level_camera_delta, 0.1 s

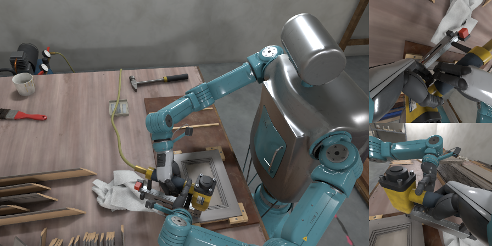R 50 834 549, 52 83 -18, -37 3 -93, 0, tips 14 44 122, 20 52 122, 5 51 121. L 73 820 538, 31 -1 95, 3 -100 -2, 50, tips 15 -9 125, 21 -71 124, 4 -76 124. Base. Camera 1784, 5 70 71, 100 -8 0

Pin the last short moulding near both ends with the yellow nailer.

R500495500500499501500t507522489i499482492m500498499 L501503499499500499452t503461491i500517496m500511498 B500500500
